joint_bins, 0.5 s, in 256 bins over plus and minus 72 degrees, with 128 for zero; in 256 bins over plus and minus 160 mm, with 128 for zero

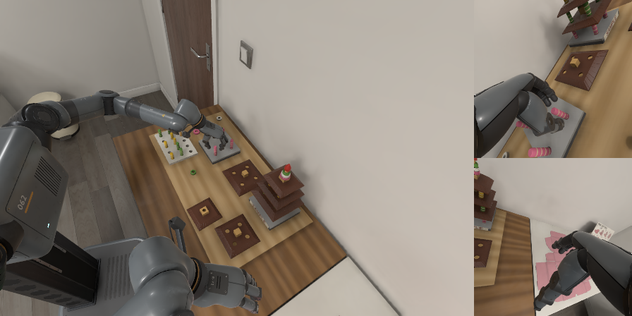R joints 62 96 -42 102 -100 76 -138, 561 -341 1094, 0 -1 -100, 96 -30 0, 96, tips 17 -13 122, 29 106 123, 6 107 125, -18 107 121. L joints 35 59 -36 106 46 -65 33, 641 255 891, 2 5 -100, -98 21 -1, 36, tips 17 -20 124, 26 -73 125, 6 -73 125, -13 -40 66. Torso joints 604. Base. Camera 530 -440 1664, 19 61 -77, 97 -24 5

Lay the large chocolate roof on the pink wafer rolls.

128 128 128 128 128 128 128 255 128 128 128 128 128 128 128 128 128 128 128 128 145 111 121 116 114 113 150 96 128 128 128 128 128 128 128 128 128 128 128 128 128 128 128 128
